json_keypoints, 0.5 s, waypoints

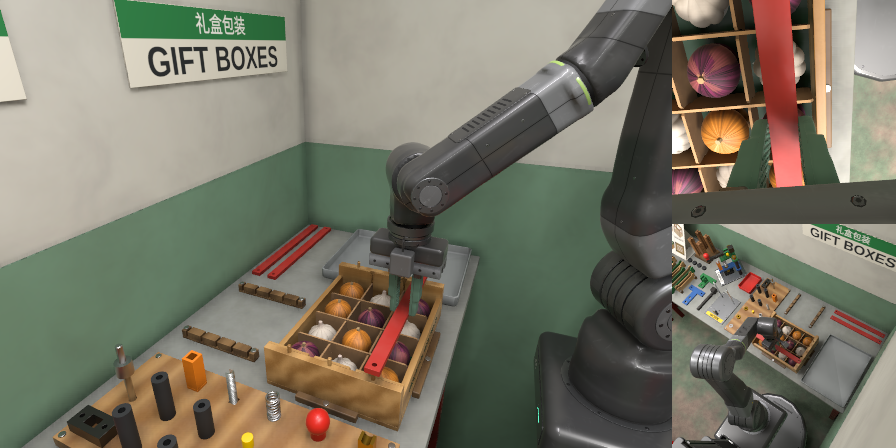R 403 78 110, 0 0 -100, -100 4 0, 21. Base. Camera 291 638 499, 35 -85 -40, -92 -38 0
{"arm": {"points": [402.7, 77.8, 229.6, 423.5, 77.4, 109.7, 382.6, 79.0, 109.5]}, "base": [0.0, 0.0, 0.000]}

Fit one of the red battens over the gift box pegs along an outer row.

{"arm": {"points": [404.2, 76.8, 227.8, 414.6, 76.9, 107.8, 394.6, 77.7, 107.8]}, "base": [0.0, 0.1, 0.000]}
